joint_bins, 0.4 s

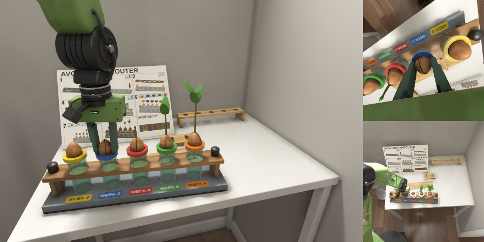R joints -10 27 136 1 17 -15, 585 98 127, 0 0 -100, -42 91 0, 34. Torso joints 680. Base. Camera 261 -266 402, 83 40 -40, 43 -90 -1

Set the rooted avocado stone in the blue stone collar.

128 128 128 128 129 128 121 128 128 128 128
